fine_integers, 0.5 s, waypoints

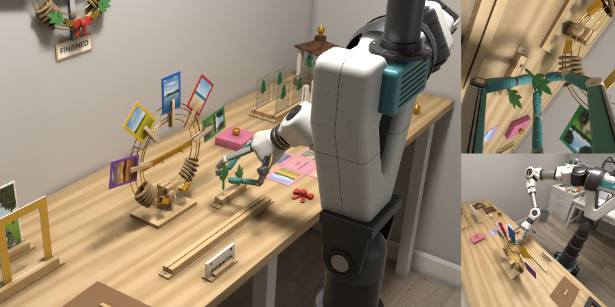R 494 -347 93, 73 -4 -69, 69 -2 73, 28, tips 0 -19 198, 20 10 199, -19 9 199. Base. Camera -356 941 938, 49 -75 -46, -83 -56 2
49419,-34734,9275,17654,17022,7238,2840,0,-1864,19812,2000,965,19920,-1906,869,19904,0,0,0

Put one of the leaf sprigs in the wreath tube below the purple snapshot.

51428,-20589,10645,13084,16972,1677,1378,0,-1929,19820,1445,860,19800,-1327,780,19791,-6,4,1
